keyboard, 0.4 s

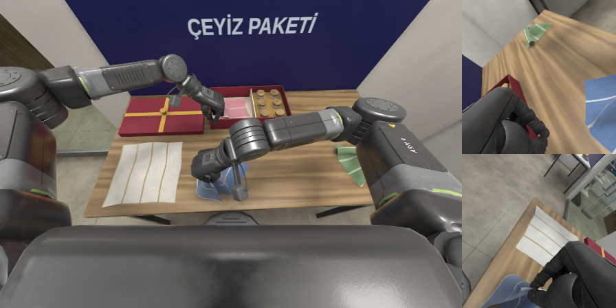R -67 456 164, 0 100 0, -100 0 1, 0, tips 15 39 125, 17 51 126, 6 45 63, -10 43 56, -22 42 51. L -61 456 403, 0 100 0, -100 0 1, 0, tips 12 -39 123, 20 -48 125, 7 -43 68, -10 -41 61, -22 -40 55. Base. Head 0 60. Camera 616, 0 87 49, 100 0 0

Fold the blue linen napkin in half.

L> d7 f24 s17 k2 e1 z32 thumb 0 29 2 index -3 -29 2 middle 0 0 6 ring 0 2 3 little 1 1 2
